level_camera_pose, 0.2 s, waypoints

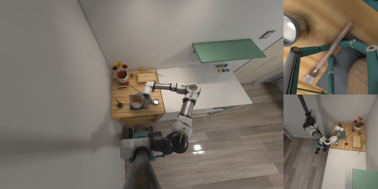R 59 1040 365, 5 100 -1, -99 5 -12, 30, tips 0 -11 200, 25 15 200, -21 13 200. Base. Camera 1853, 0 91 42, 100 0 0
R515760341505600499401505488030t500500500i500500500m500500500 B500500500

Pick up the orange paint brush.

R515760341505600498401505488023t500513497m499500500
